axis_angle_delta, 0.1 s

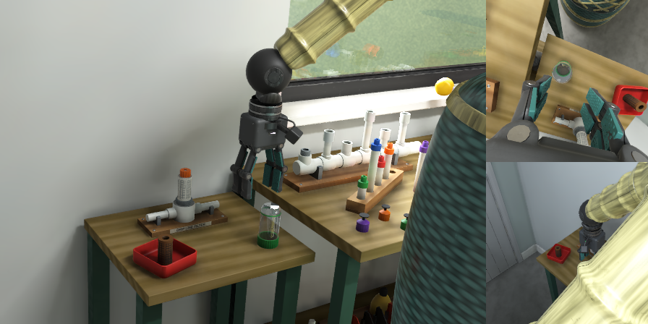R 637 -69 126, 1 1 -100, 6 100 1, 64. Camera -259 755 646, 70 -61 -36, -63 -77 7

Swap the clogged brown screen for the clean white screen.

position: -2.4 -1.3 -0.8; rotation: -0.02 0.01 1.00 18.0
